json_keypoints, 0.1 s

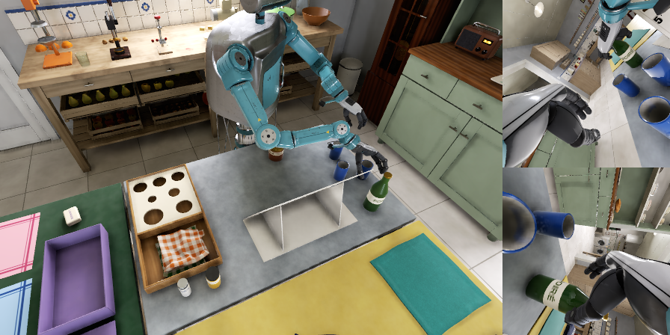R 671 -234 142, 55 -57 -61, 72 69 0, 79, tips 15 0 124, 21 94 126, 4 94 125. L 548 29 155, 37 5 -93, -88 35 -33, 32, tips 15 -23 124, 21 -71 126, 4 -70 125. Base. Camera 544 -1095 928, -29 62 -73, 90 44 2
{"right": {"points": [605.6, -165.8, 215.5, 635.7, -268.1, 141.7, 706.9, -199.7, 141.8], "thumb": [15.0, -0.1, 124.2], "index": [20.9, 93.5, 125.5], "middle": [3.7, 93.6, 125.1]}, "left": {"points": [503.2, 23.1, 266.5, 524.9, 37.9, 146.6, 570.6, 19.9, 163.9], "thumb": [14.8, -23.3, 124.4], "index": [20.8, -70.6, 125.5], "middle": [3.9, -70.1, 125.1]}, "base": [0.0, 0.0, 0.000]}

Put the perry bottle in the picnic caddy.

{"right": {"points": [614.5, -176.6, 198.5, 647.0, -276.7, 124.7, 713.4, -212.8, 124.8], "thumb": [15.0, 2.9, 124.2], "index": [20.9, 92.5, 125.5], "middle": [3.7, 91.3, 125.1]}, "left": {"points": [503.3, 22.9, 266.4, 525.1, 37.7, 146.5, 570.6, 19.7, 163.8], "thumb": [14.9, -23.1, 124.4], "middle": [4.0, -70.2, 125.1]}, "base": [-0.1, -0.1, 0.000]}
